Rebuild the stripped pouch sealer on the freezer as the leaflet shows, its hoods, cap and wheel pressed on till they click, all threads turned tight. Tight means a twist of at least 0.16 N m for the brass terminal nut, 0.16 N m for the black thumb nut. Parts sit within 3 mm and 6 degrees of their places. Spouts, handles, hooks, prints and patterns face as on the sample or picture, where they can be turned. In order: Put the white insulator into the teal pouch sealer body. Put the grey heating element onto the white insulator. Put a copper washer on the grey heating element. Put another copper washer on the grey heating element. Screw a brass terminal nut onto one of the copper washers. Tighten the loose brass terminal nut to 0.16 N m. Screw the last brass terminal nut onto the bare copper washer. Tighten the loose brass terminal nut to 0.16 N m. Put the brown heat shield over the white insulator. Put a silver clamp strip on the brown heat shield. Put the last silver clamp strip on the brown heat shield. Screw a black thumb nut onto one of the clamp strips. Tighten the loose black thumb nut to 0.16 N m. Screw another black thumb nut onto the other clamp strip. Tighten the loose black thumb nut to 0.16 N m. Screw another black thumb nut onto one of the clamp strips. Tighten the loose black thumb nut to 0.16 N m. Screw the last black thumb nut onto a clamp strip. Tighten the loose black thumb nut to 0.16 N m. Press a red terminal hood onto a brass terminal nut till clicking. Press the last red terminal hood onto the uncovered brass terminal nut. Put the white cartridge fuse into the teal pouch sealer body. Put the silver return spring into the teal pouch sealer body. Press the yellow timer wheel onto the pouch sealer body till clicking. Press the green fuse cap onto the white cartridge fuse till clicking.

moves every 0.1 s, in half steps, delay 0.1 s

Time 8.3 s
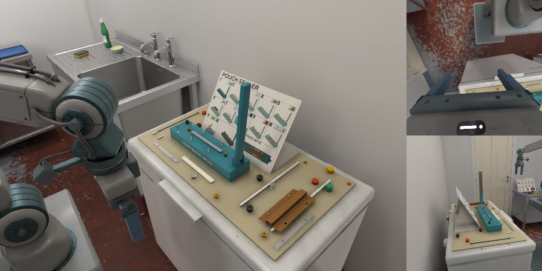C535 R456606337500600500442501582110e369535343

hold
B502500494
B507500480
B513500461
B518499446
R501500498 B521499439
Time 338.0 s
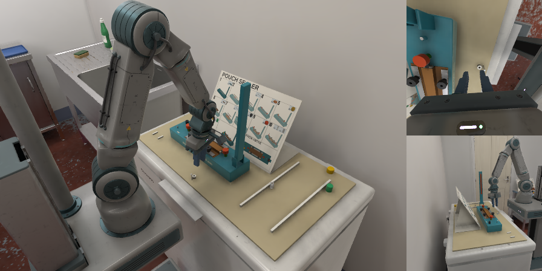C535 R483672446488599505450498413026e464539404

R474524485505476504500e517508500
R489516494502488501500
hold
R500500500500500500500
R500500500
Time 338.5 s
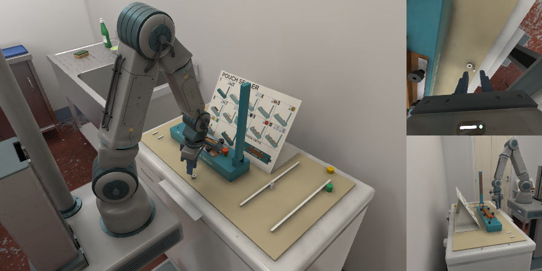C535 R478676443485599506464500407026e467540405

hold
hold
hold
R498514499
R497528500
R497532500
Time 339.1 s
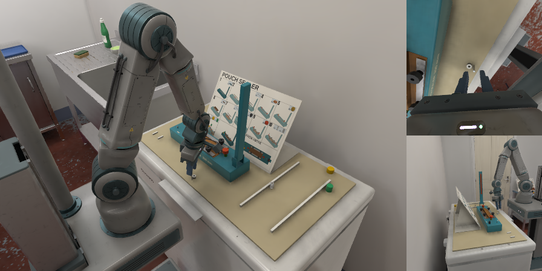C535 R477679443485599506464500407026e470541406

R500526500
R498518499
R500512500
R500506500
hold
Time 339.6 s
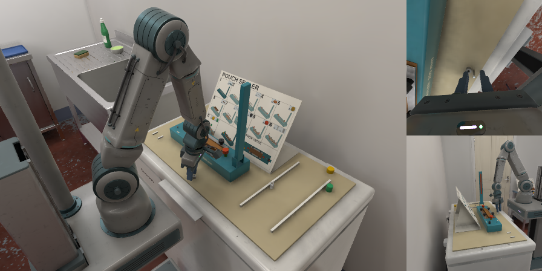C535 R477683443485599506464500407026e474544409

hold
R500500500500500500474
hold
hold
hold
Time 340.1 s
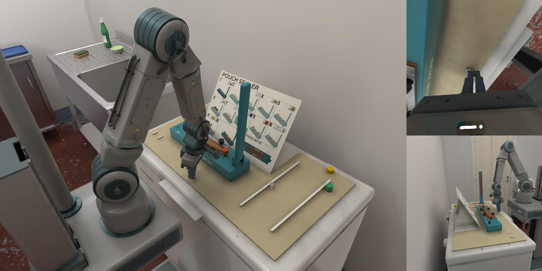C535 R477683443485599506464500407005e474544409

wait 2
R498484506500500503500
R494468518501500506500
R485466544503500510500
R477472570502502514500
R475472591501502516500
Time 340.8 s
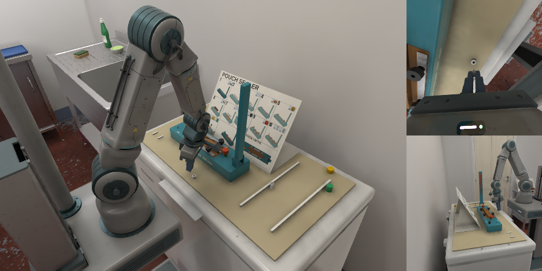C535 R474677452479597507464498407005e472543408

R475468601502500511500
R475468601501502506500
R472468601
R472470601
R473472602501502498500
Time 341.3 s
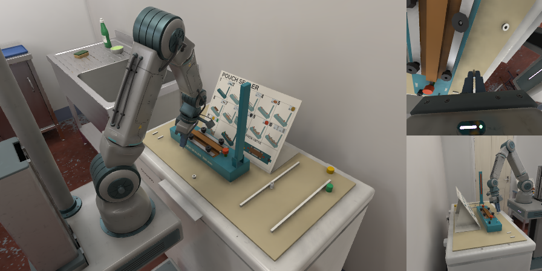C535 R466667482474596507463497407005e471546419

R481474603
R489478604501502496500
R502480604499504492500
R515484601498502489500
R521492588500502490500
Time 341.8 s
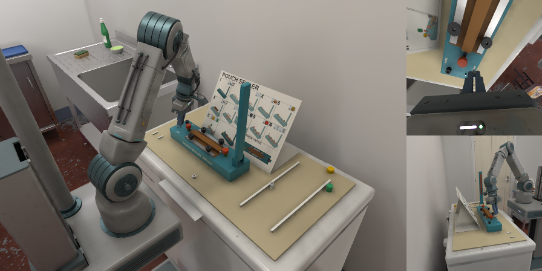C535 R466662508479598507461498408005e469552435

R525502574500502490500
R522512551500502490500
R514520531
R506514512
R503504502
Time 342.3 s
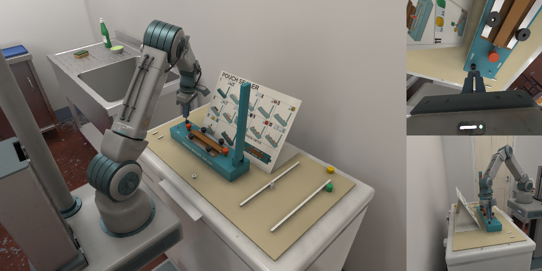C535 R470664521485599507459500409005e470559444

hold
hold
hold
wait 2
R500502500
R501506498
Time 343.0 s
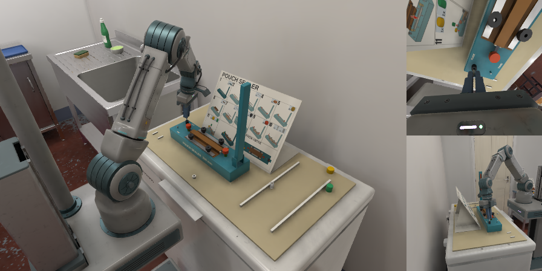C535 R470665520485599507459500409005e470559444

R501510498
R501510498
R500506500
hold
R500500500
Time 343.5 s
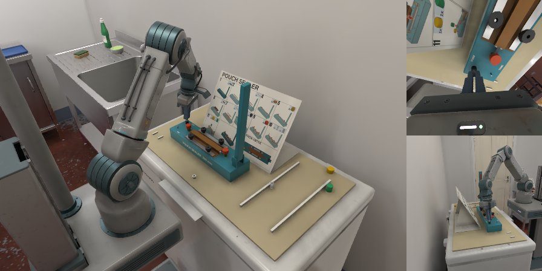C535 R470667520485599507459500409005e470559444

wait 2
R500506500
R500510500
R500514500
R500512500
hold
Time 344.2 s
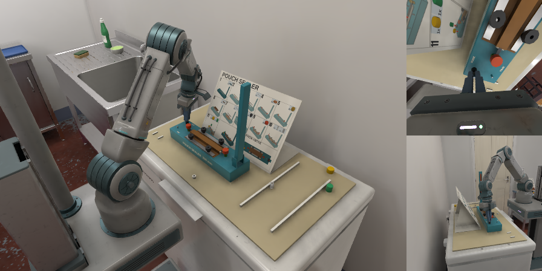C535 R470669520485599507459500409005e471560445

R500502500
hold
hold
R500502500500500500510
hold
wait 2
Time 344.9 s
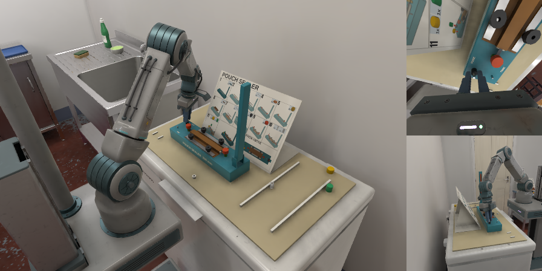C535 R470669520485599507459500409015e471561446

hold
hold
R501482498
R502464494501500498500
R512458474509502494500
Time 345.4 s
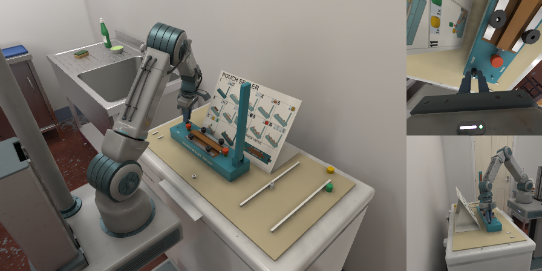C535 R471667520486599507459501409015e470559444

R523466450519506492500
R532474427524508491500
R535482414526508489500
R535488409524510491500
R534492408522510494518
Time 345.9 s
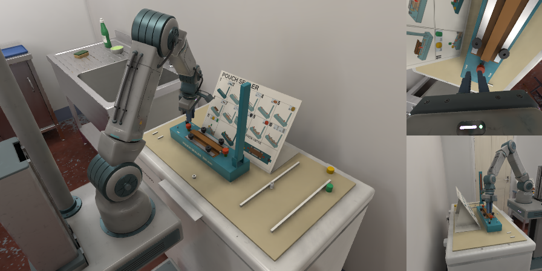C535 R478659501496596529454524414015e465544421

R532498407518508496500
R531502408515508496500
R527502413511508498500e499484432
R525504416509508502500e503490435
R527506418508508503500
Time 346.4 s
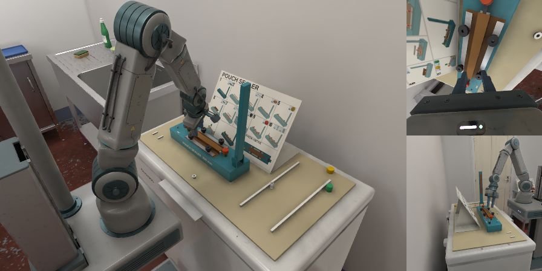C535 R486660476501591541449536422033e465539401

R529510414505508504500
R531510411505508504500
R535512409504508505500
R541514408502508507500
R547518410502510507500
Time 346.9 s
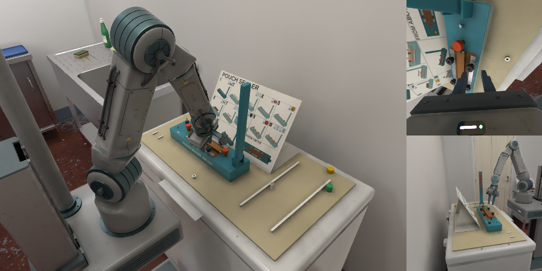C535 R494663455500589545442537427033e470541379

R552520414502510507500
R560520420501510508500
R573520429498508509500e526520469
R582520444494508511500e534520495
R587518457490506513500
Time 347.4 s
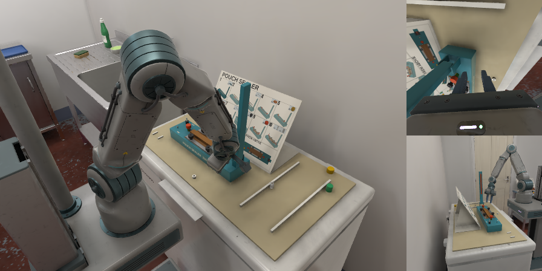C535 R510668433497589546434533433033e478547367

R594518471486504515500
R597518480482502514500
R596516492479500514500
R588514499480498513500
R578514503482498511500
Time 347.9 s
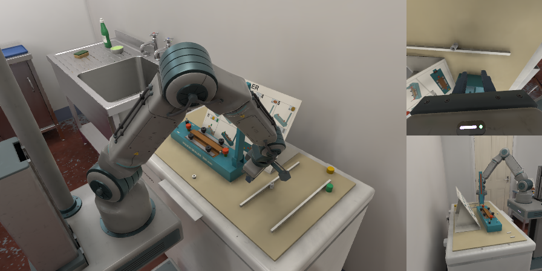C535 R536672427485593533429513431033e494556376

R564516505484498511500
R545516506490498507500
R528514503492500504500
R513506500
hold
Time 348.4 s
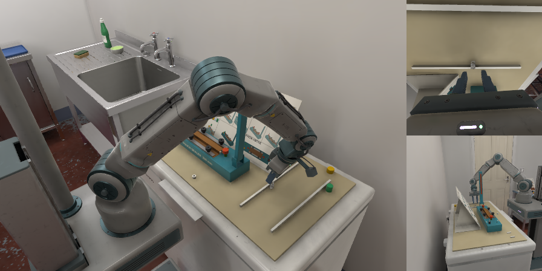C535 R549676428478595522429500429033e503564383

R500500500
hold
hold
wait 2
R500516500
R500530500
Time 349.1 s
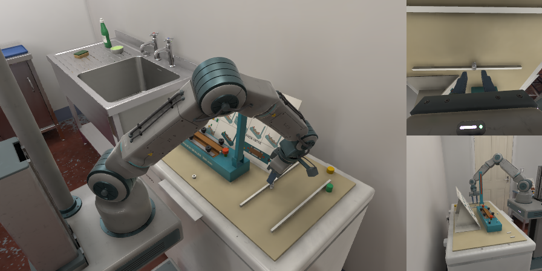C535 R549678428478595522429500430033e504565383

R498536499
R498530499
R500522500
R502514501
hold
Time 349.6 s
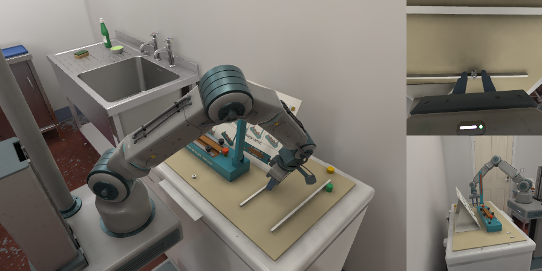C535 R549684428478595522429500429033e507569383

R500500500
R498500499500500500476
R500500500
hold
hold
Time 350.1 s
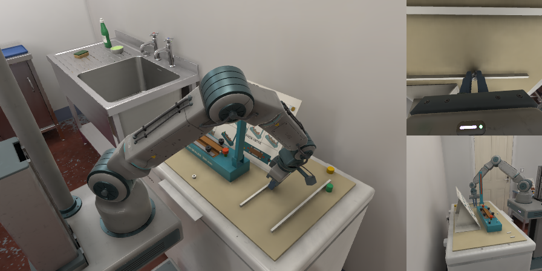C535 R549684428478595522429500429012e507569383

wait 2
R494484498497506500500
R486470495494514501500
R471472488489530502500
R458482483482548501500
R444484481477562500500
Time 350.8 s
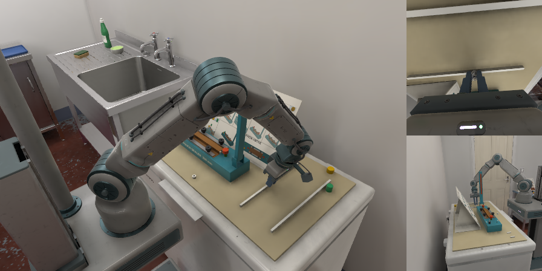C535 R545680426481596520418495443012e500560386

R437484480477570500500
R435484484479574502500
R435484486480574500500
R434482491481574498500
R435480496484574498500
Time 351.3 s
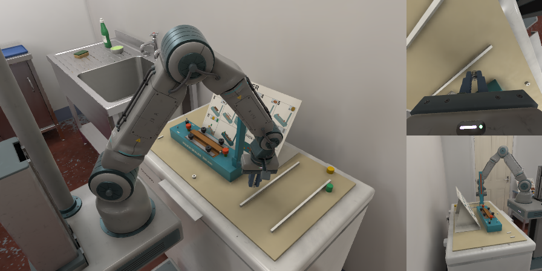C535 R526675422493599509401491514012e482547397

R439480502485576496500
R441480508486576495500
R444478518489576494500
R451478526490576493500
R459480534492576491500
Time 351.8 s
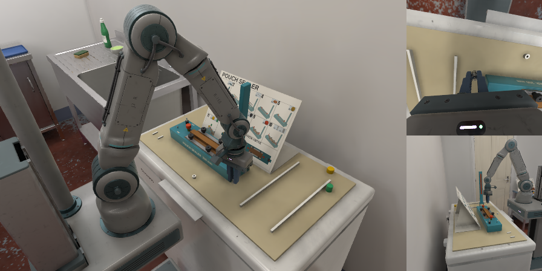C535 R512670425501600501430500571012e464539406

R466480542493576490500
R476482552494576488500
R485482556495576486500
R497484558496574485500
R510486557497574480500
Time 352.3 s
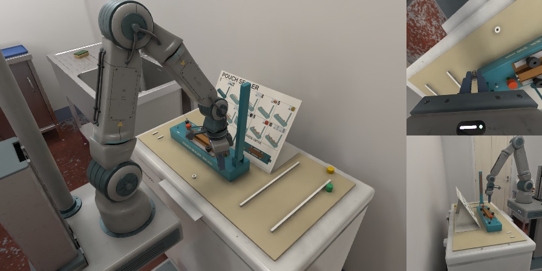C535 R505664439511599491500509600012e453538414

R522490554498574479500
R531492548500572477500
R538498539501562478500
R538508529501552478500
R531518518502538484500
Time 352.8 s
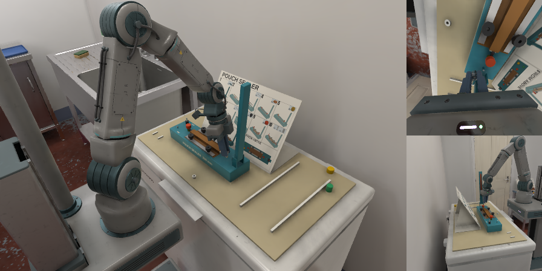C535 R512663450521596482554504584012e451543429

R522524511501522488500
R511516506501510496500
hold
R500500497500500500500
hold
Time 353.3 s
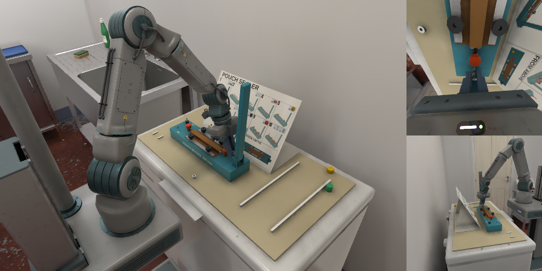C535 R516667453524595479567500574012e452546435

hold
R500500500
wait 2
R499502502
hold
R499504502
R500506500
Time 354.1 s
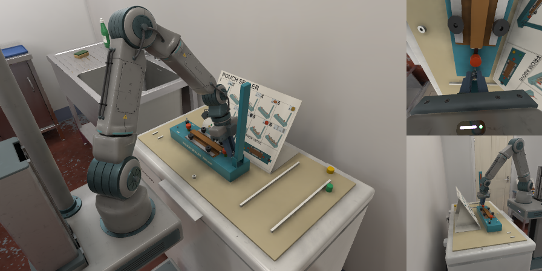C535 R516667453524595479567500575012e452546435

R500508500
R500508500
hold
hold
hold
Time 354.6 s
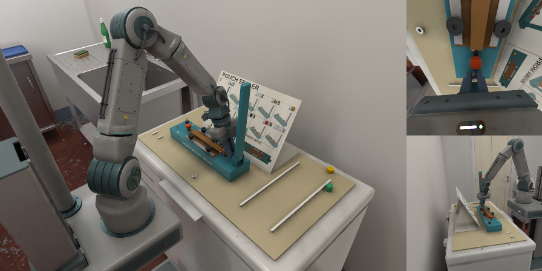C535 R516669453524595479567500575012e452547436

R500504500
R502510501
R500512500
R500510500
hold
hold
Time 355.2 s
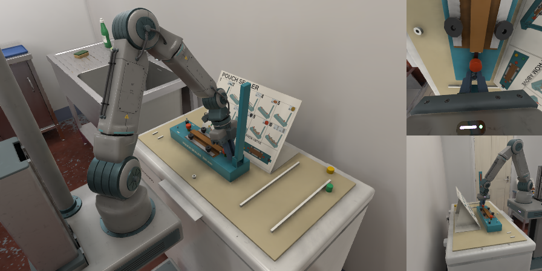C535 R516671453524595478567500575012e453548438

hold
R500500500500502500510
hold
R500500500500500500500
hold
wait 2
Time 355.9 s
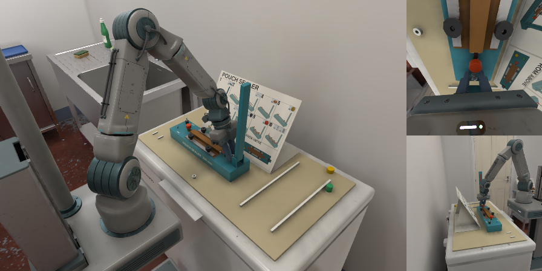C535 R516671453524595478567500574022e453548438

R500480500
R497462498503500500500
R484458485511496498500
R469466472521492496500
R464478455526486495500
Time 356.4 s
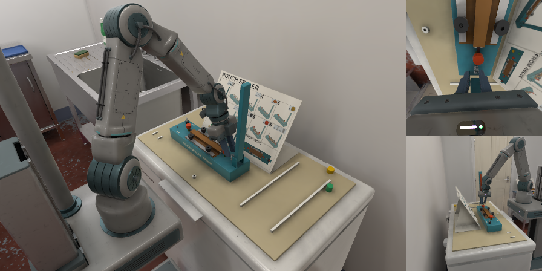C535 R513663450526596487565493576022e449541426

R468488446526482495524
R486494442522482494500
R504498441518480496500
R518502443512478497500
R533504450507480498500
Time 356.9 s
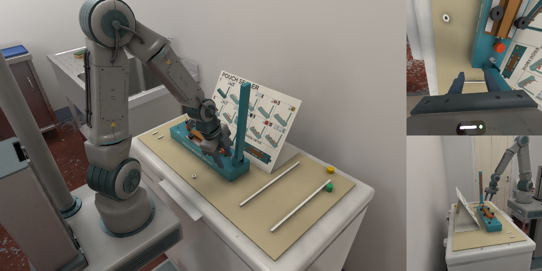C535 R510662435530595511549475583046e447535405

R541506458502480497500
R547508460501480498500e538506483
R562510461500474497500e551512488
R584514468498468496500
R599516481496466495500
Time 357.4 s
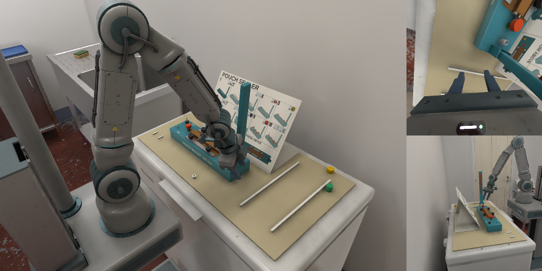C535 R528665424529594519526473593046e461537400

R606516499496466495500
R606516515495466494500
R604516525494468495500
R603516532494470495500
R601514538494472495500
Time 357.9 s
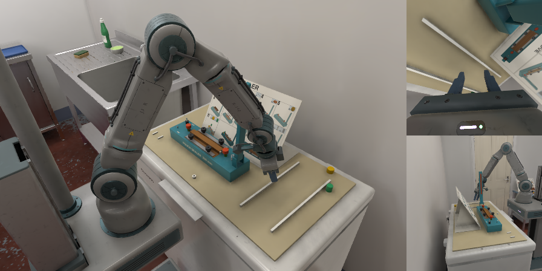C535 R554668429527594522498477597046e483547401

R598514539492474497500
R598516539491474496500
R600516540490474497500
R600514537487474500500
R599514534484476501500
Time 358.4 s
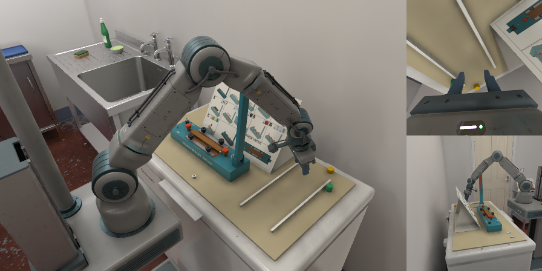C535 R581672439523595519474487596046e500564410

R599514531484476501500
R591514528485478504500
R580514520485482504500
R561514516489488502500
R543516512492490501500
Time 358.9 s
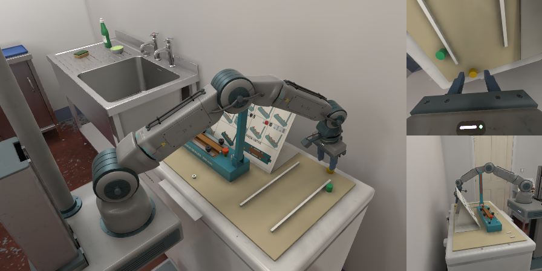C535 R603677445516598509457499590046e515589418

R525510506494494501500
R512504501
hold
hold
hold
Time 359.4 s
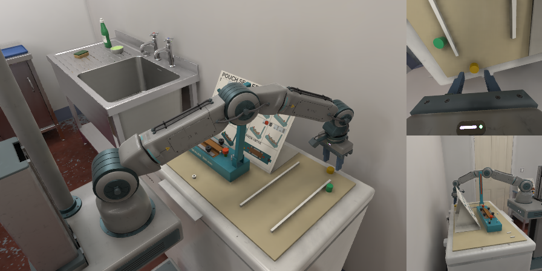C535 R607678446516599507455501589046e517595419

hold
hold
R499514502
R499528502
R500534500
R498528499
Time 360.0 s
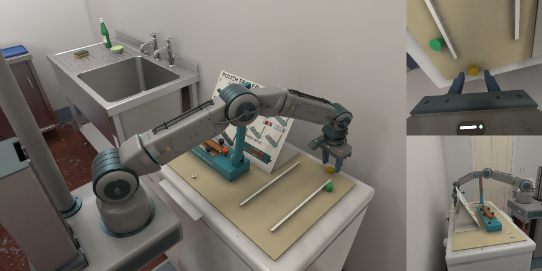C535 R607683446516599507455501589046e518597420

R498522499
R500514500
hold
hold
R500498500500500500467
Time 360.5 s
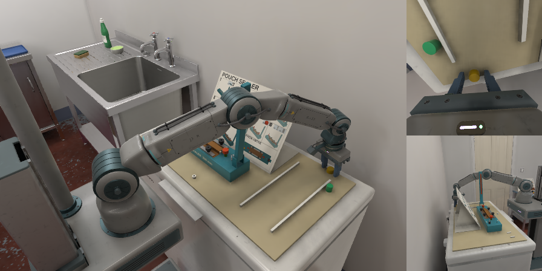C535 R607686446516599507455501589046e518599420

hold
hold
hold
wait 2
R491486498503500500500
R479472494504498501500
